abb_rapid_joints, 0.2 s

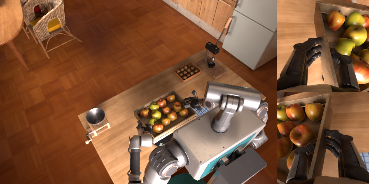R joints -17 18 3 123 -144 58 -95, 469 -207 119, 68 34 -66, 26 -94 -22, 4, tips 0 -10 144, 23 12 147, 0 12 147, -23 12 147. L joints -10 29 -17 127 -162 57 -65, 461 148 119, 69 -30 -65, -21 -95 22, 4, tips 0 12 144, 23 -10 147, 0 -10 146, -23 -10 146. Torso joints 888. Base. Camera -172 465 1452, 55 -26 -80, -49 -87 -6
T_ROB_R: MoveAbsJ [-17.1,18.3,3.0,122.5,-144.1,58.4,-95.0], vmax, fine, tool0;
T_ROB_R: g_MoveTo 3.9;
T_ROB_R: Set_thumb [0.0,-9.8,144.3];
T_ROB_R: Set_index [23.0,12.1,147.1];
T_ROB_R: Set_middle [0.0,11.8,147.0];
T_ROB_R: Set_ring [-23.0,11.5,146.8];
T_ROB_L: MoveAbsJ [-9.8,28.6,-17.1,127.1,-162.0,57.3,-64.9], vmax, fine, tool0;
T_ROB_L: g_MoveTo 3.9;
T_ROB_L: Set_thumb [0.0,11.9,143.7];
T_ROB_L: Set_index [23.0,-9.9,146.7];
T_ROB_L: Set_middle [0.0,-9.8,146.3];
T_ROB_L: Set_ring [-23.0,-9.6,146.1];
Set_torso [887.9];
Set_base [0.0,0.0,0.0];

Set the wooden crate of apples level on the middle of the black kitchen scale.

T_ROB_R: MoveAbsJ [-25.8,17.8,3.0,128.3,-144.5,54.5,-95.2], vmax, fine, tool0;
T_ROB_R: g_MoveTo 0.0;
T_ROB_R: Set_thumb [0.0,14.1,129.9];
T_ROB_R: Set_index [23.0,-5.6,139.8];
T_ROB_R: Set_middle [0.0,-5.6,139.8];
T_ROB_R: Set_ring [-23.0,-4.8,140.0];
T_ROB_L: MoveAbsJ [-18.5,31.5,-15.7,132.8,-163.6,53.4,-63.2], vmax, fine, tool0;
T_ROB_L: g_MoveTo 0.0;
T_ROB_L: Set_thumb [0.0,-10.0,131.0];
T_ROB_L: Set_index [23.0,6.3,139.5];
T_ROB_L: Set_middle [0.0,5.4,139.5];
T_ROB_L: Set_ring [-23.0,5.4,139.4];
Set_torso [888.7];
Set_base [0.0,0.2,0.0];
